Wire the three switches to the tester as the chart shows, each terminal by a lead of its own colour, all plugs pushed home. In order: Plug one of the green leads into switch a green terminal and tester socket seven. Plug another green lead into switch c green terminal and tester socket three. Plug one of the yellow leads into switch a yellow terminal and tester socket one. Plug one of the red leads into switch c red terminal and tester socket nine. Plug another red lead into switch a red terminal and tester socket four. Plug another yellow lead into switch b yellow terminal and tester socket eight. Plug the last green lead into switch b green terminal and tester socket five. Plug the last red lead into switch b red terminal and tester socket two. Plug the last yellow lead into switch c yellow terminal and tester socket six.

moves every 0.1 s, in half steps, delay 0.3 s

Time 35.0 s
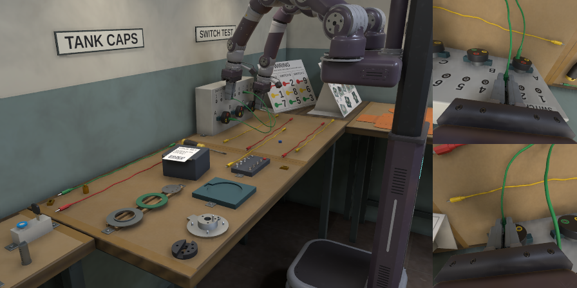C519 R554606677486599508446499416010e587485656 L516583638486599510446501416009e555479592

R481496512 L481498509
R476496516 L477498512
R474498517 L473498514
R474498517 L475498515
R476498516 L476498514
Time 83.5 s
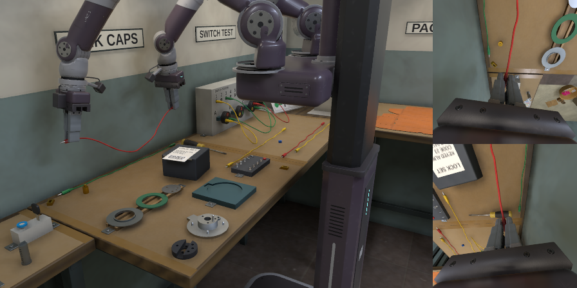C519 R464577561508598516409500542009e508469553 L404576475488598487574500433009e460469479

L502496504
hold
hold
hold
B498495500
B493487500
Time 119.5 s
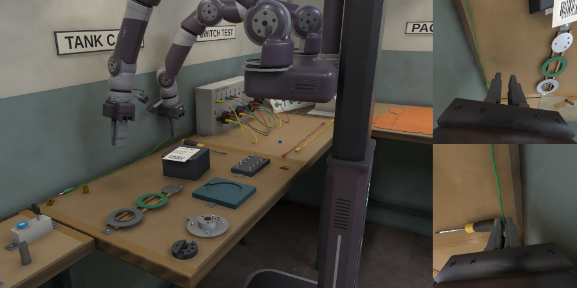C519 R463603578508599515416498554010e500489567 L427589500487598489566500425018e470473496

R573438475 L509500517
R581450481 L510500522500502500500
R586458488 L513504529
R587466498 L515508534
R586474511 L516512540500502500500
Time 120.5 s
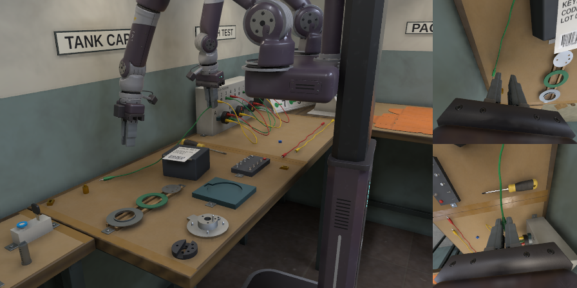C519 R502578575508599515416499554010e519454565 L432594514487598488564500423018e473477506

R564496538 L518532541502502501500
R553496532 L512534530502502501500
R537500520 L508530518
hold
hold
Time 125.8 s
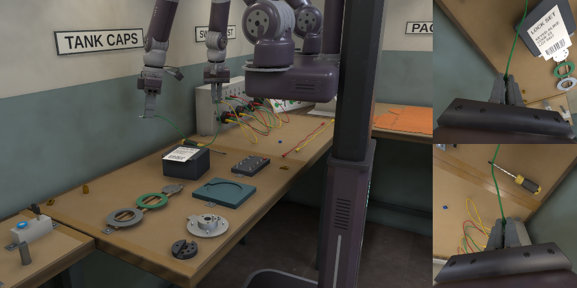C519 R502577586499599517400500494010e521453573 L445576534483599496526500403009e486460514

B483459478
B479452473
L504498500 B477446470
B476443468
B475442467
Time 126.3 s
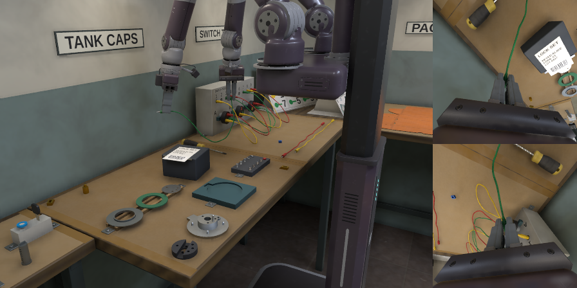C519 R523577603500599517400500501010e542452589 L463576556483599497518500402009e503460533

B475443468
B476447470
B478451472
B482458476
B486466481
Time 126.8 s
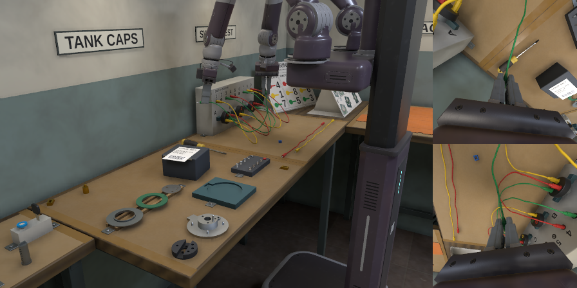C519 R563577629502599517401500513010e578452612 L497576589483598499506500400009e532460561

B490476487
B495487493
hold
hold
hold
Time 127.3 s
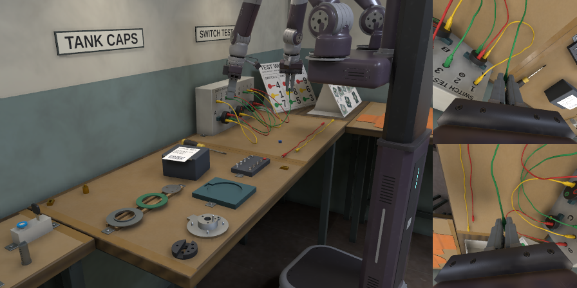C519 R584577641503599516402500519010e598453623 L517576605482598500500500400009e549461575

hold
hold
hold
hold
hold
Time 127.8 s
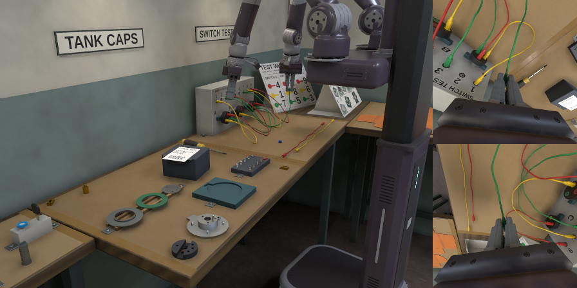C519 R583577640504599517402500519010e598452623 L516576605483599500500500400009e549460575

R481500505500490500500 L494498506500504500500
R462500513500480500500 L490496517500510500500
R448500518500472500500 L487496525500514500500
R437500521502468501500 L486496527500516500500
R432500520502466501500 L490496529500516500500
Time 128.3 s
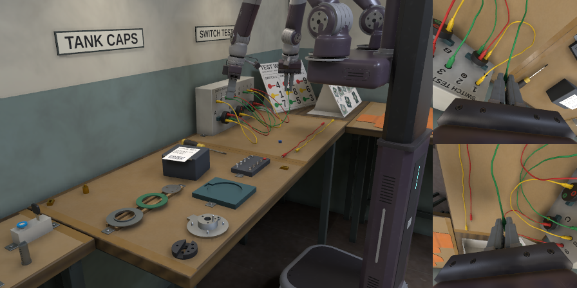C519 R579578642503599517401501512010e596453624 L515576607483599501496500400009e549461576

R431498519500464500500 L495496527502516501500
R430498517499464502500 L502496524502518501500
R432500513501464503500 L510494522500518500500
R435502508502464501500 L521494519500516500500
R442502503502464501500 L530494516500516500500
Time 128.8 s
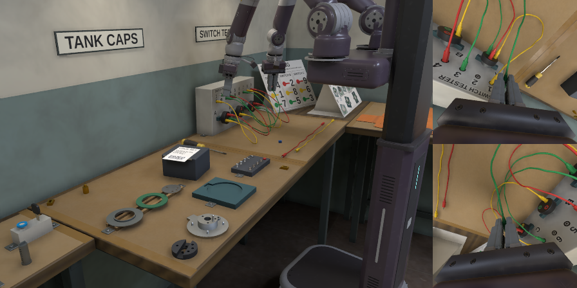C519 R560578648497599516402501480010e591458625 L512575615483598504480500402009e548463578

R457500493500464500500 L541494506500516500500
R471504485500464500500 L550494497501516498500
R483518485501464503500 L547498495501518498500
R490532489499464502500 L535502495500518500500
R493548496500464500500 L517506498500516500500
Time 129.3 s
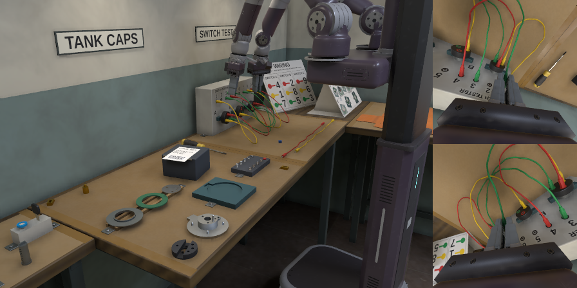C519 R546580648492599515415501448010e587463624 L521574618484598506465500406009e553461579

R493562500500464500500 L501508503500516500500
R492570502500466500500 L494512506500516500500
R492570502502468501500 L492510505500514500500
R494564503501480503500 L495506501500510500500
R496552502499492502500 L497504501
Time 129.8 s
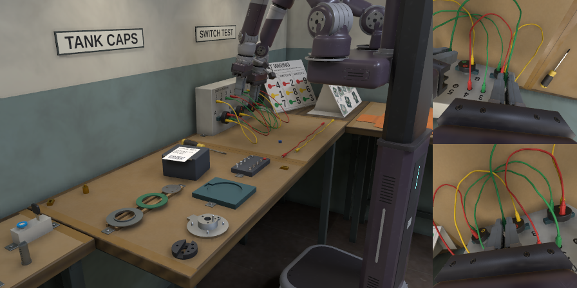C519 R543595647488599510438500422010e582475627 L525576618485598509450500413009e554461580

R500528500 L500502500500502500500
R503508499
R504500498502500501500
hold
hold
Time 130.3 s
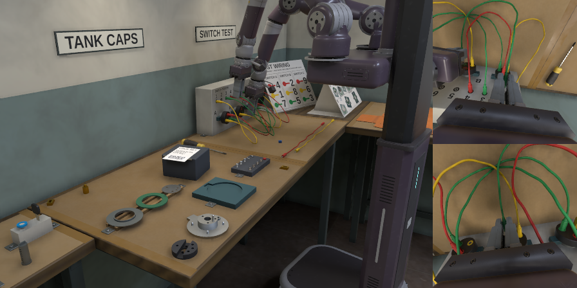C519 R542606647486599509445500416010e579486630 L524578619486599509445500416009e553462581

R497496501498500499500
R494496503
R492496505499498497500
R491496507
R490498506
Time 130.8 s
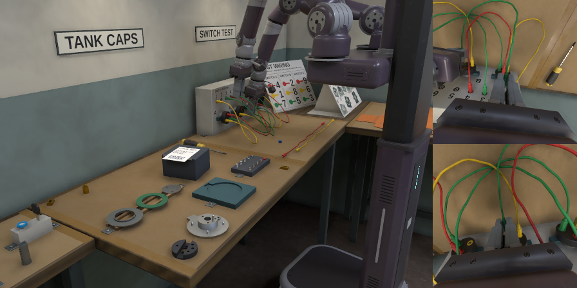C519 R541606648486599509446500416010e579486630 L524578619486599509445500416009e553462581

R487498506
R481498512
R474498517501500503500
R475498515
R477498515
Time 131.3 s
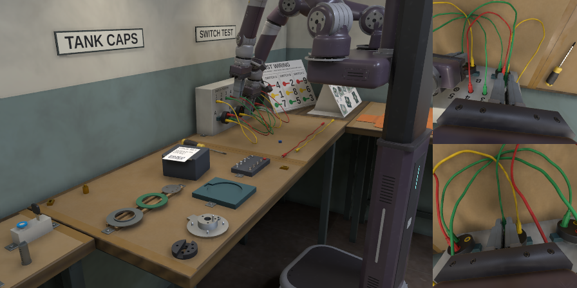C519 R538606650488599508446500416010e579489630 L524577619486599509445500416009e553462581

L499500502
hold
R492498505
R500498500
R502496497
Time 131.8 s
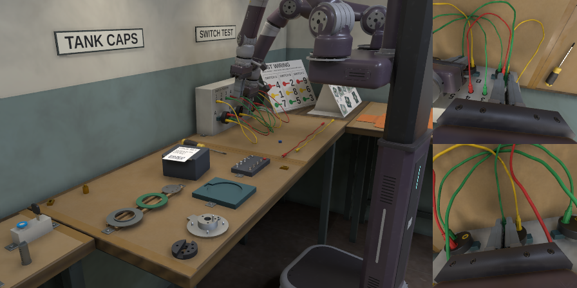C519 R537606651488599507446500416010e579491631 L524577618486598510445500416009e553463581

hold
R501496498
hold
hold
R501496498500500500510
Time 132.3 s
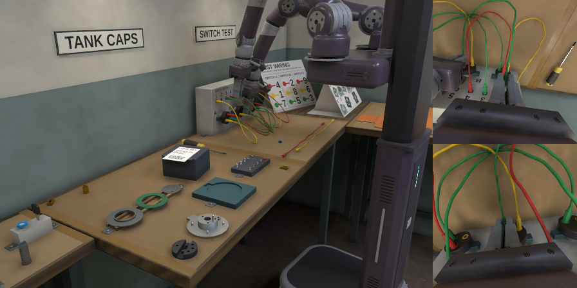C519 R537606651487599508446500416010e579489630 L524578619486599509446500416009e553462581

R501496498500500500508
hold
hold
R504492498
R508470495
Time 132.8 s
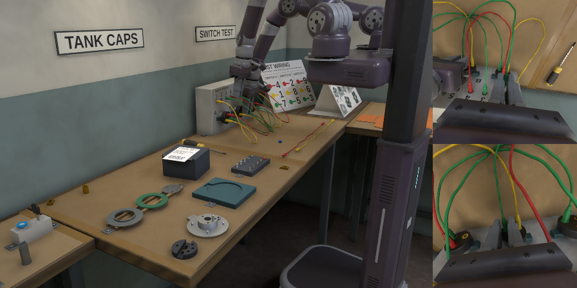C519 R537606650487599508446500416018e579489630 L524578619486599509445500416009e553462581

R511444493
R517424491
R523412493
R531412499500502500500
R542420511500506500500 L505498508
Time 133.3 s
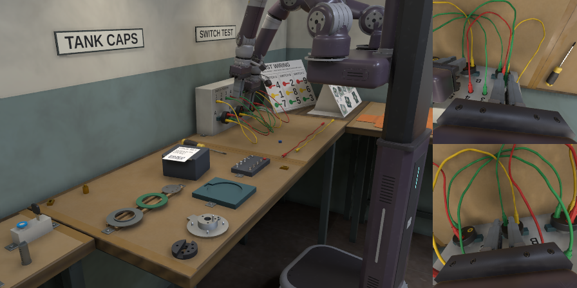C519 R539595649486599509446500416018e581478629 L524578619486599509445500416009e553462581

R558440532500510500500 L514498531
R568460550501512498500 L524498558
R572478559501514498500 L533498582
R568490558500514500500 L537500594
R553494548500510500500 L537504594
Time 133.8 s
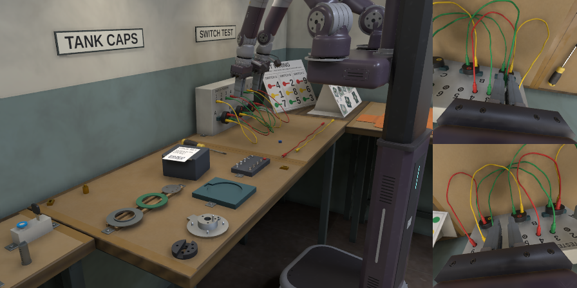C519 R551576655486599510441500419018e592460631 L526578626486599509446500416009e555465584

R537496531501508498500 L529510585
R519496516 L508524558
L492532530
L491520511
R500498496500500500500 L497506498
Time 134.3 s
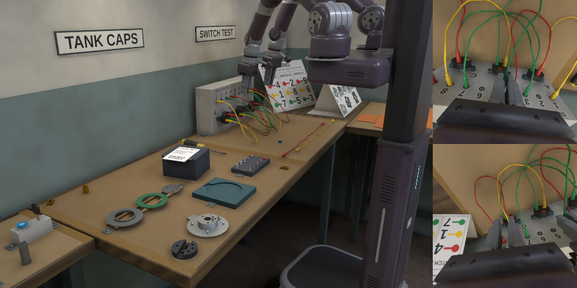C519 R563575667487599511434500425018e599457638 L534581649486599508446499416009e561477596

hold
hold
hold
hold
R499500497 L498498499
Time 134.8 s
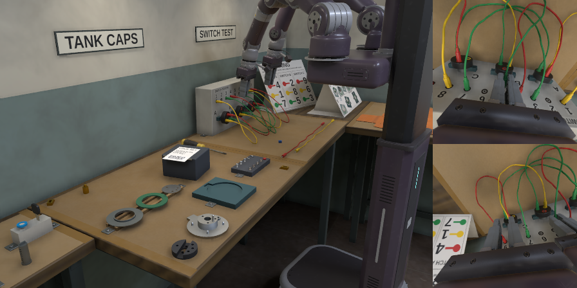C519 R563575666487599511434500425018e600457638 L533584650486599509445500416009e560480597

R498498496
R499498497
hold
hold
L498498499500498500500
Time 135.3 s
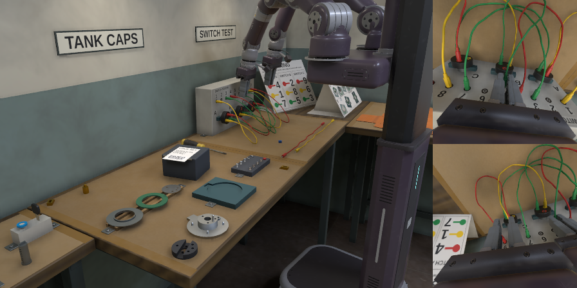C519 R563575666487599511434500425018e599457638 L533584650486599509445500416009e560480597

L496498502
L494498503
L492498502
L491496504
L487496506
L480498511
L473498514
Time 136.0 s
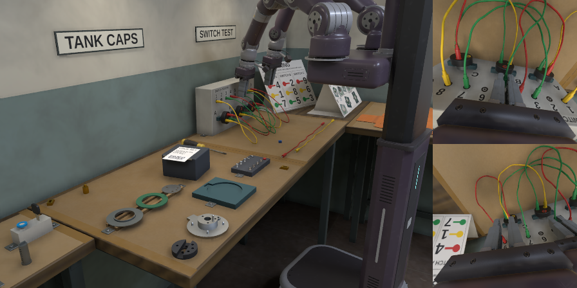C519 R563575666487599511434500425018e599457638 L531584652486599509446500416009e559481597

L477498512
L481498509
L480498511
L482498510
L491498504
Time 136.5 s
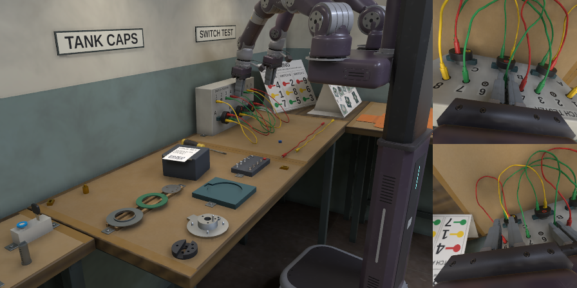C519 R564575666487599511434500425018e599457638 L528583654487599508446500416009e557486598

L499498497
L502498497
hold
hold
L500498496500500500510
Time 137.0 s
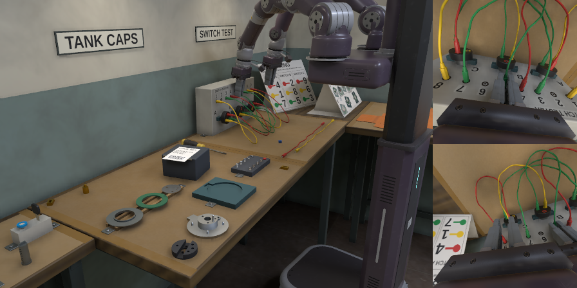C519 R563575667487599511434500425018e599457638 L528584654487599509446500416009e557484598

L500498496500498500508
L502494497
R501498498500502500500 L506474494
R504498498500506500500 L511456490500496500500
R514498499500516500500 L517456480500486500500
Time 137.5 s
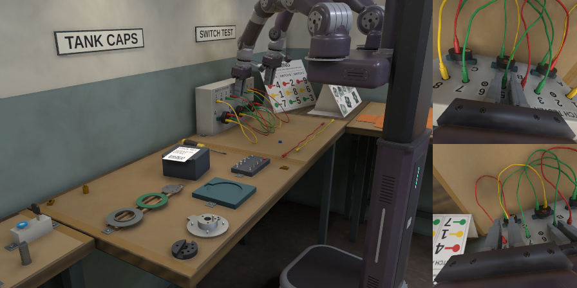C519 R563575666487599511434500425018e599457638 L528583653486599509447500415017e557483597

R527500502500526500500 L521468468499478502500
R539502505500530500500 L520484458499474502500
R548502505502530501500 L519494453500472500500
R553504505500530500500 L521500449500472500500
R554504506500532500500 L521502449500472500500
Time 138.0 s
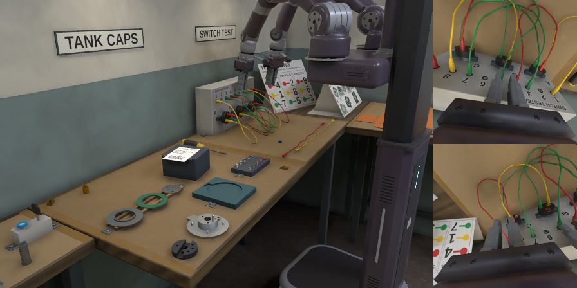C519 R567575667489599513424500436018e601456639 L532575648485599507457500410017e561472594

R554504506501532498500 L518502450498474499500
R551502504500528500500 L517502452498474499500
R543502502500524500500e512496512 L514502460500478500500
R534502501501518498500e508500510 L511502469500486500500
R518500501e505502503 L506500482500492500500
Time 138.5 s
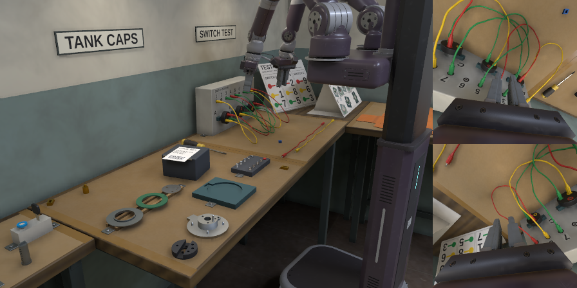C519 R582577669493599515408500461018e607455641 L537575635483599503483500402017e563466589

Re500502500
R499498497500502500500
hold
hold
hold
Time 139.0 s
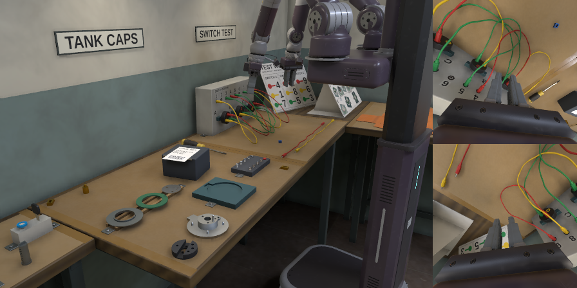C519 R588577670495599516404500471018e608454643 L538576630483599501493500400017e564464588

hold
hold
R502498497 L501498498
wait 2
B499500501
B491503508
B477508522
B463512535
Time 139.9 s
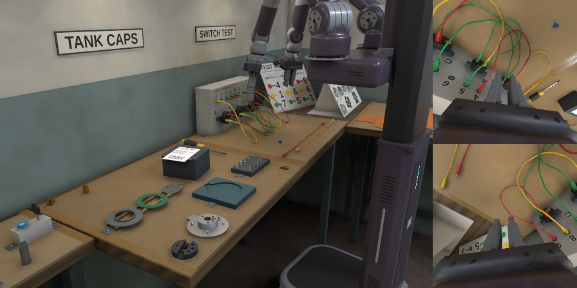C519 R587577670495599516404500471018e608454642 L538576630483599501493500400017e564464588

B456514542
B456514541
B463512535
B476508523
hold
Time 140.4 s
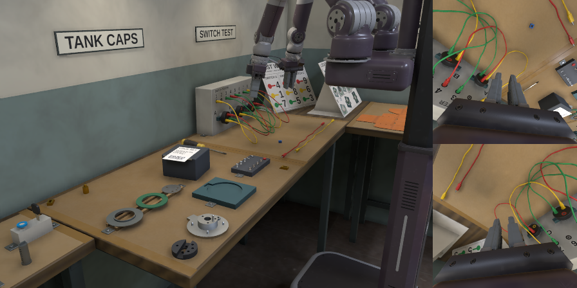C519 R584576645493599516409500459018e608454621 L541575599483599500505501400017e571464562

hold
hold
hold
hold
hold
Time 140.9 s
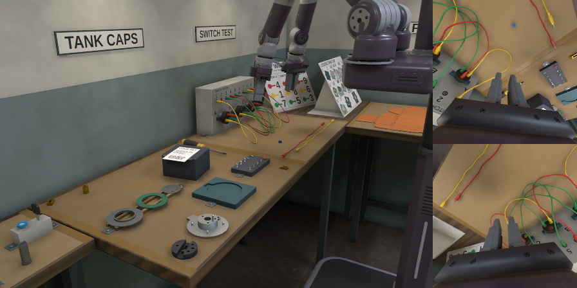C519 R582578640493599515410500455018e607454615 L541576592483599498509500400017e573465555

hold
hold
hold
hold
R518502501500510500500 L509502484500492500500
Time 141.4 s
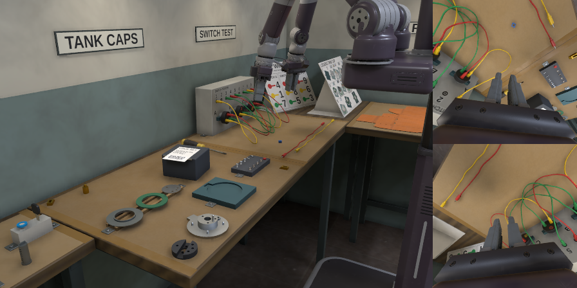C519 R583577639493599515410500455018e607454615 L541576591483599498509500400017e573465554

R534508506500520500500 L518508469500482500500
R543514509502528501500 L522512462502476501500
R550516513502534501500 L525518454500472500500
R553518513500536500500 L526518452500468500500
R553518513500536500500 L526518452500468500500
